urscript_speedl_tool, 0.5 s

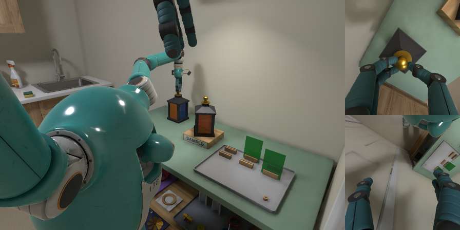R 11 11 304, 24 97 -4, 16 0 99, 126, tips 0 -75 146, 12 74 147, -12 74 147. L 35 350 1284, -1 100 1, -16 0 -99, 17, tips 0 18 145, 12 -18 147, -12 -14 146. Base. Camera 561, 0 38 92, 100 0 0

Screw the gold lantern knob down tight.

speedl(in_tool([0.000, 0.000, 0.000, 0.00, 0.00, 0.00]), a=5) # right
rq_move(0) # right
set_thumb([0.000, 0.000, 0.000]) # right
set_index([0.000, 0.000, 0.000]) # right
set_middle([0.000, 0.000, 0.000]) # right
speedl(in_tool([0.000, -0.001, 0.001, -0.01, 0.01, 0.33]), a=5) # left
rq_move(252) # left
set_thumb([0.000, 0.000, 0.000]) # left
set_index([0.000, 0.000, 0.000]) # left
set_middle([0.000, 0.003, -0.001]) # left
set_base([0.000, 0.000, 0.000])
